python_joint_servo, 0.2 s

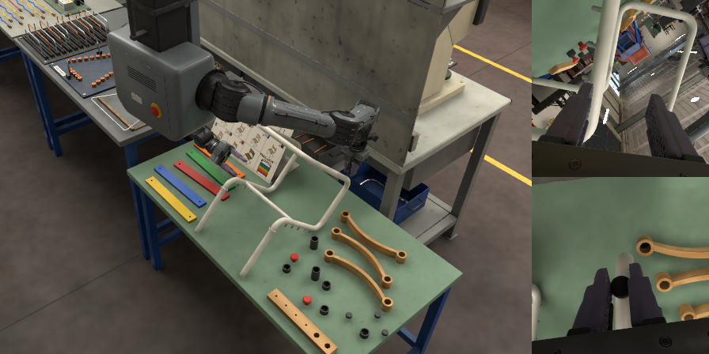R joints 69 52 -91 72 -66 -3 -69, 525 -400 227, 4 8 -100, -4 -100 -8, 21. L joints 19 32 -70 74 -28 38 -37, 312 -9 145, -1 -99 -15, 69 -12 72, 56. Torso joints 534. Base. Camera -913 -1208 1593, 57 49 -66, 67 -74 3
right.servo_j([1.212, 0.911, -1.594, 1.262, -1.145, -0.052, -1.201])
right.gripper.move(0.021)
left.servo_j([0.331, 0.564, -1.223, 1.297, -0.484, 0.668, -0.650])
left.gripper.move(0.056)
torso.move(0.534)
base.move(0.000, 0.000, 0.000)

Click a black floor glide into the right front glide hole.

right.servo_j([1.200, 0.920, -1.593, 1.281, -1.133, -0.060, -1.195])
right.gripper.move(0.000)
